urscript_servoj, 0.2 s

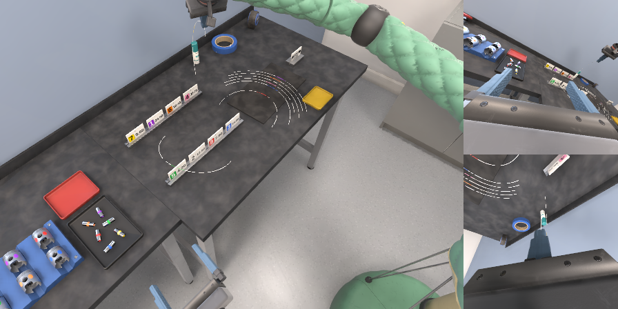R joints 85 60 -64 78 56 -102 69, 890 -678 279, 22 -39 -90, 86 50 -1, 0. L joints 47 43 -53 118 23 -27 -123, 818 49 162, 74 -67 -7, -63 -72 29, 110. Torso joints 564. Camera 675 193 826, 9 -56 -82, -99 -14 -1
servoj([1.4887, 1.0391, -1.1243, 1.3563, 0.9810, -1.7857, 1.1962]) # right
rq_move(255) # right
servoj([0.8268, 0.7587, -0.9209, 2.0549, 0.3994, -0.4785, -2.1485]) # left
rq_move(0) # left
set_torso([0.564])

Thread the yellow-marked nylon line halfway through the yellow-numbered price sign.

servoj([1.5092, 0.9702, -1.1482, 1.2632, 0.9683, -1.7198, 1.1108]) # right
servoj([0.8324, 0.7591, -0.9223, 2.0568, 0.4040, -0.4823, -2.1481]) # left
set_torso([0.560])
